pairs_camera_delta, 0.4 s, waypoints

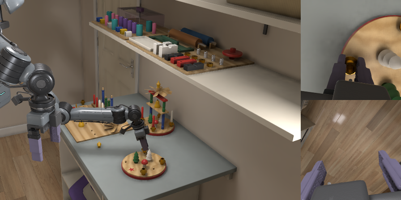R -297 135 994, -4 91 41, -23 39 -89, 94. L -27 249 1843, 27 88 40, 2 41 -91, 20. Base. Camera 1043, 4 -91 -41

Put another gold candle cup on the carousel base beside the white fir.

R: position x=+0 y=+0 z=+0 | L: position x=-1 y=+8 z=+4 grip=-4 | base forward=+0 left=+0 turn_left=+0.0
